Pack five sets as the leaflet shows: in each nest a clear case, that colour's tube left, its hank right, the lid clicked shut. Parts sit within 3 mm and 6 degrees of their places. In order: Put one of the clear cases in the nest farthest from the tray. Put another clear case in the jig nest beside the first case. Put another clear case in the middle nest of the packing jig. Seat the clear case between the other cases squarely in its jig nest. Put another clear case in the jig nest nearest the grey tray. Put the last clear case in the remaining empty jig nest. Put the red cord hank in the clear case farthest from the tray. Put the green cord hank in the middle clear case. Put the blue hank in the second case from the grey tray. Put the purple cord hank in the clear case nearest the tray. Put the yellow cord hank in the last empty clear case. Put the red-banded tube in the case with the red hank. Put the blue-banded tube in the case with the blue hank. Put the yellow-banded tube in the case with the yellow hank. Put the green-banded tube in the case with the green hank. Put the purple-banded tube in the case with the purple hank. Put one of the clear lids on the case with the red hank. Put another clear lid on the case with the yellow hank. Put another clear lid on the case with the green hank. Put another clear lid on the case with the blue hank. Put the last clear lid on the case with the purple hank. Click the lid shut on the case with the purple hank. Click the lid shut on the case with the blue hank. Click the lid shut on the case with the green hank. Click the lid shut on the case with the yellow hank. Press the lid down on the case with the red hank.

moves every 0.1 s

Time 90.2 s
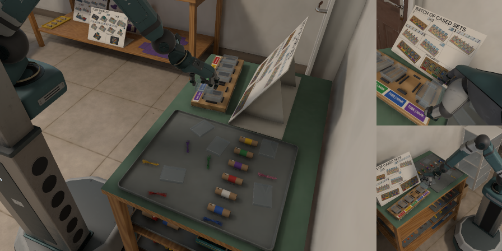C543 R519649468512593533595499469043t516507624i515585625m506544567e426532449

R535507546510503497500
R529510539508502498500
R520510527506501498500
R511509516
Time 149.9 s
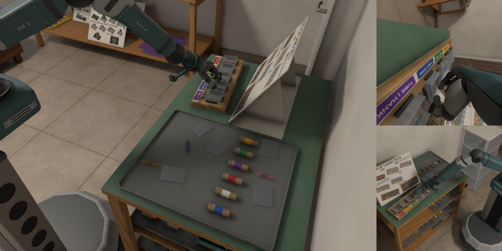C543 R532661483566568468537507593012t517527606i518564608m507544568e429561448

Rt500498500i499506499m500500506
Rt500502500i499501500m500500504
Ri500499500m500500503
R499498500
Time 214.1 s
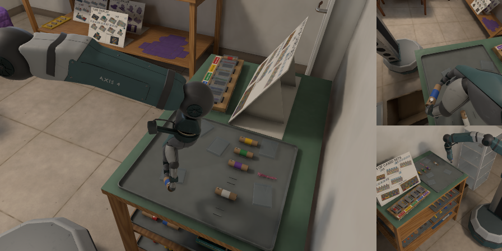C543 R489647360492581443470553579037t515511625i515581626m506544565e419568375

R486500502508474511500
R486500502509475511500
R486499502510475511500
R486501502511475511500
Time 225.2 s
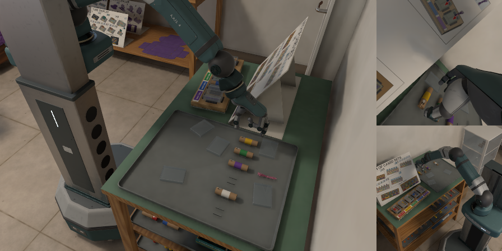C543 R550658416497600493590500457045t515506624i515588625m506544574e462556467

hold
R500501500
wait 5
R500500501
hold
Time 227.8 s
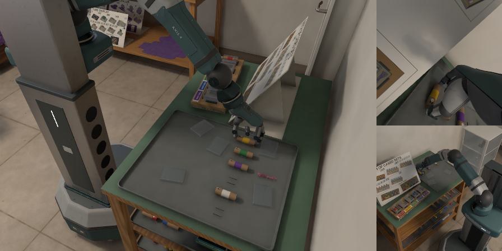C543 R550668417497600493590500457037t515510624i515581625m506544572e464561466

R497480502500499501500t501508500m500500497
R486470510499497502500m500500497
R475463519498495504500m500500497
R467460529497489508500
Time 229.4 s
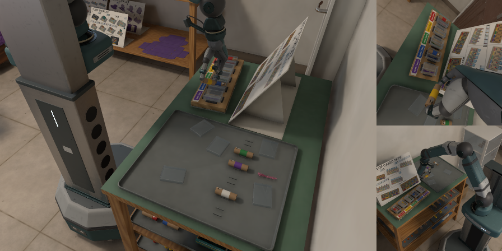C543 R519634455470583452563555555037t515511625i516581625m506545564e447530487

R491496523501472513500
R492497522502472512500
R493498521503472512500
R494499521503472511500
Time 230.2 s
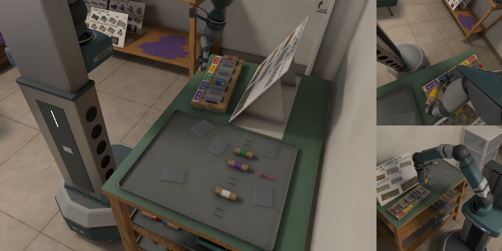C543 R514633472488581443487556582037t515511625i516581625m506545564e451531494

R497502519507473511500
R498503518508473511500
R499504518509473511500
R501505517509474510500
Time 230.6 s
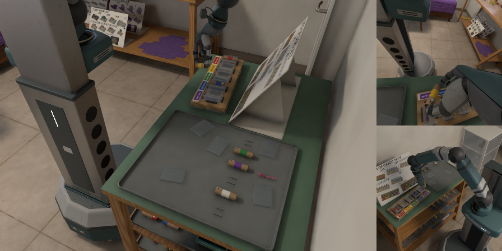C543 R514634480497586450448541575037t515511625i516581625m506545564e456535497

R502506517510474510500
R504508517511475511500
R507511516512475511500
R511514516513475511500
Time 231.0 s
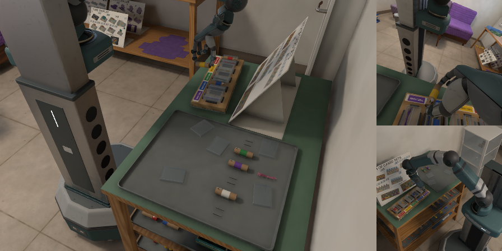C543 R516638487499593464419521555037t515511625i516581625m506545564e462541500

R514518516513476511500
R521524514512479510500
R526528511511483508500
R524525506507490505500
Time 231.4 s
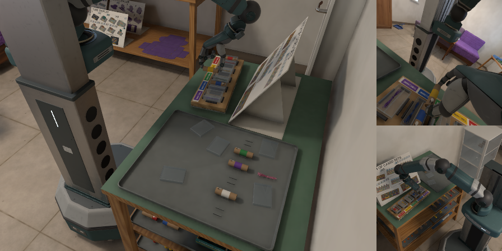C543 R525648493494598479405501533037t515511625i516581625m506545564e474558502

R517519502503495502500
R509510500
hold
hold
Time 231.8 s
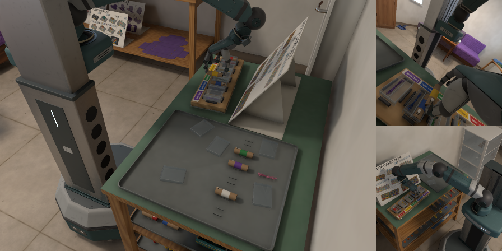C543 R528651493493598480405500531037t515511625i516581625m506545564e478567502

hold
B505500500
R500500500500500500500 B516500499
B532500498
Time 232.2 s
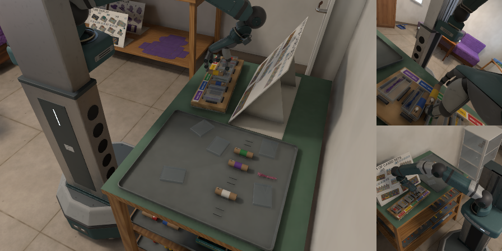C543 R530651496494598481405500531037t515511625i516581625m506545564e479567504

B545500497
B555500497
B557500496
B553500496
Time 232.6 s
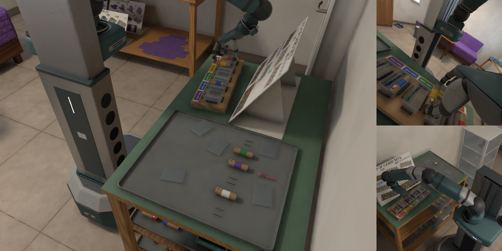C543 R539651516493598480405500532037t515511625i516581625m506545564e487567522

B544500497
B530500498
hold
hold
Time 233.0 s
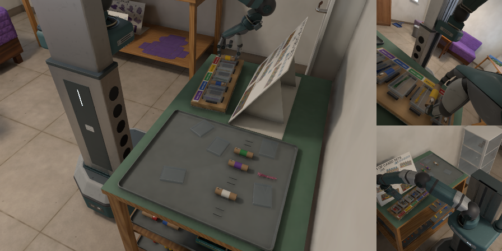C543 R544652524493598480405500532037t515511625i516581625m506545564e493567533

hold
hold
hold
hold
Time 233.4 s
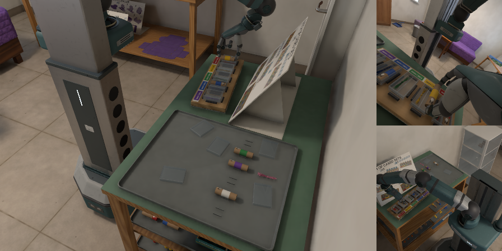C543 R544651524493598480405500532037t515511625i516581625m506545564e493567533

hold
hold
hold
Rt502507499i500493499
hold
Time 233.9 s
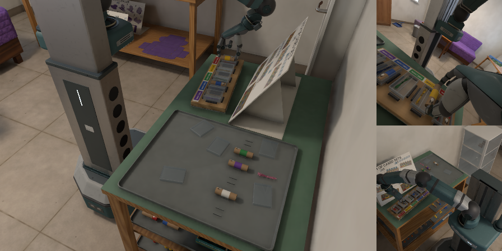C543 R544651524493598481405500532037t516511625i516581625m506545564e493567533

hold
R499507499
R498513499
R499515499t499507500
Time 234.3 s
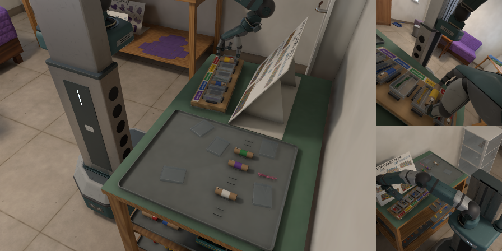C543 R543654523493598481405500532037t517511624i515581625m506545564e493568533

R499512500
R500510500
R500508500
hold
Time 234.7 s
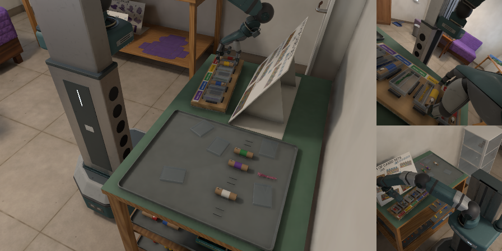C543 R543658523493598481405500532037t516510624i515581625m506545564e494570533

hold
hold
Rt500503500i500497500
Rt501500500i500500501
Rt500498500i500502500
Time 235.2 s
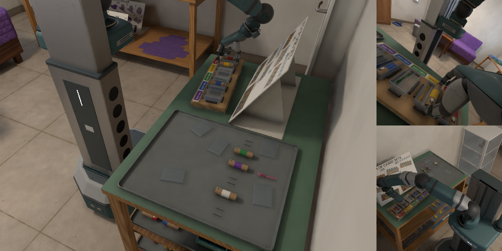C543 R543659523493598481405500532038t516510624i515582625m506545564e494570533

Rt500496500i500504500
Rt500495500i500504500
Rt500497500i500503500
Rt500499500i500502500m500499503
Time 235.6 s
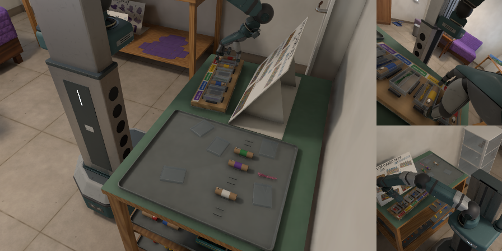C543 R543659523493598481405500532045t516505624i515586625m506545564e494570533

Rm500500506
R499494500t499501500i500501500m500500506
R498483500m500500506
R489474496498503498500m500499504
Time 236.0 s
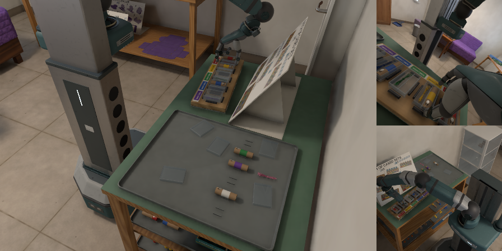C543 R543656523493598481405500532045t515506624i515587625m506544571e494568533

R474470490495509495500m500499503
R465474483491515493500t500498500i500502500m500500502
R469480478489520491500
R478486475488523490500i500502500
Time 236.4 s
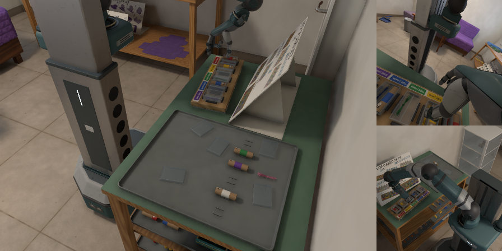C543 R532646517498596471414513549046t515505624i515588625m506544574e483548530

R485489474488525490500
R488492473489526490500
R490494473489526490500
R492495473490525491500
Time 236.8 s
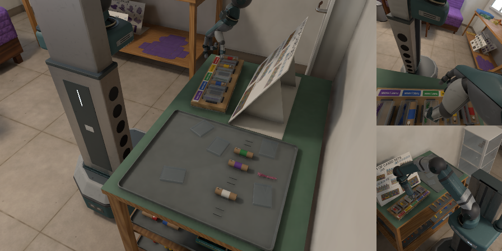C543 R526642505499590456439534572047t515504624i515589625m506544574e474538525

R494495473491525491500
R495496473491526490500
R497498473491527490500
R498498473492526490500
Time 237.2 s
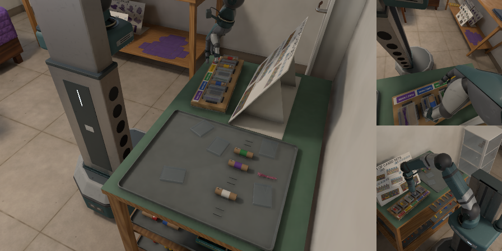C543 R524640494492584446474550583047t515504624i515589625m506544574e468534521

R499499472493526490500
R499499471493527490500
R499500471494527490500
R500500470494526490500
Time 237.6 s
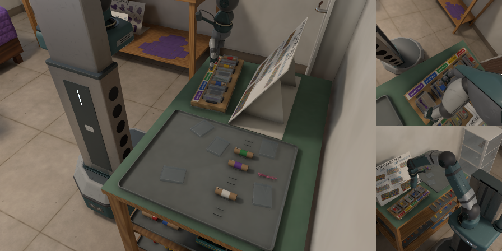C543 R523640481482580443514559580047t515504624i515589625m506544574e464532516

R501500469495526490500
R502500469495526489500
R503501468495527489500
R503502467496526488500
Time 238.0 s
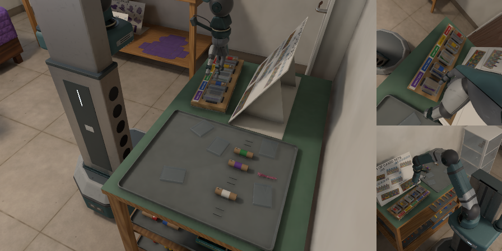C543 R524640469473580447550559563047t515504624i515589625m506544574e462532512

R503503466496526488500
R504503466497526488500
R505503465497526487500
R505504464498526487500
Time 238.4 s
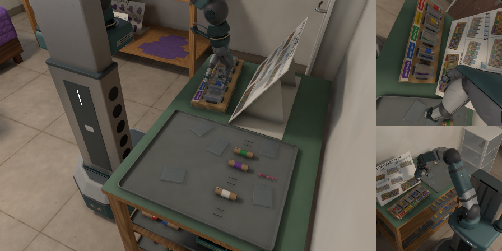C543 R525642455468583455579550536047t515504624i515589625m506544574e460533506

R506505462498525486500
R507506460498525486500
R508508459498525485500
R510509458499525484500
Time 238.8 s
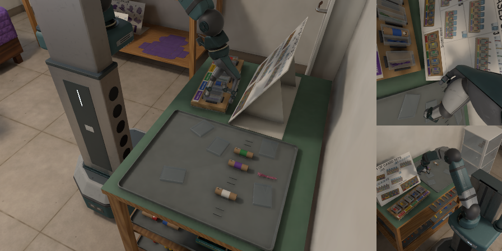C543 R528644439470589465594533503047t515504624i515589625m506544574e461537499

R512511456499524484500
R516514451499523483500
R520518447499522483500
R523522449500519485500
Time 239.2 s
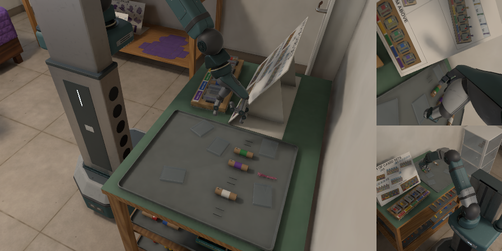C543 R535650420480594473595511471047t515504624i515589625m506544574e464547490

R524523454500514488500
R522520465499508492500
R516514478
R510508489
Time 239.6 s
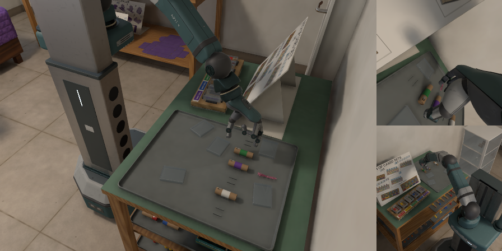C543 R544658405488596476590501457047t515504624i515589625m506544574e468563482

R505504495
R503502497
hold
R501501500
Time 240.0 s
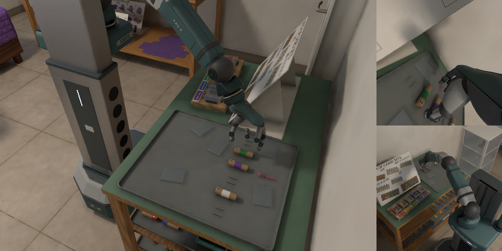C543 R545659404488596475591501458047t515504624i515589625m506544574e469566481

hold
R500500500
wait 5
R500500499
hold
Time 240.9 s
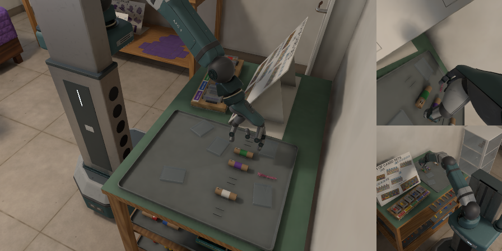C543 R546659404488596475591500458047t515504624i515589625m506544574e469566481

hold
hold
R499510500500501499500
R499519500
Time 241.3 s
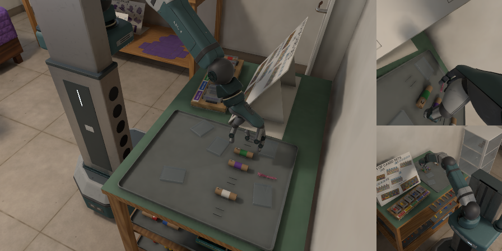C543 R545662403488596475590500457047t515504624i515589625m506544574e469567481

R499523500
R500519500t500506500i500494500
R500511500t500502500i500498500
Rt500506500i500494500m500500498
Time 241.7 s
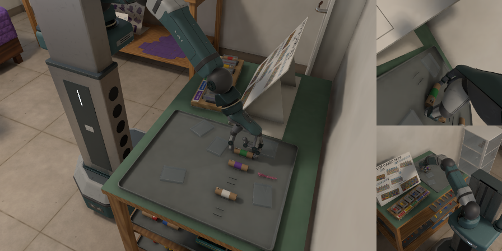C543 R545668403488596475590500457043t515507624i515586625m506544574e470571480

R501500500i500495500m499500500
Rt500504500m500500501
Rt500499500i501500500m500500501
Rt500503500i500497500
Rt501507500i501493500m500500497
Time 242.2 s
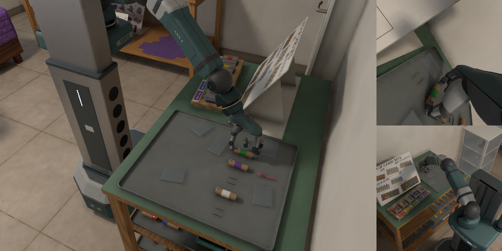C543 R545668403488596475590500457038t515510624i515582625m506544574e470572480

R500498500
R500490500t501507500i501493500m500500497
R498480503m500500497
R489473515500498502500i500493499m500500497
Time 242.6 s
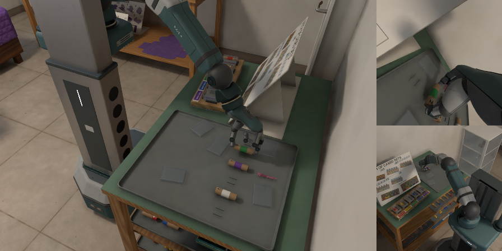C543 R545663404489596475590500457037t515510625i516581626m506544570e470569480

R479471529500495504500m500500497
R474470543500490509500
R473471551500484513500i500494500m500500497
R477475554500480516500
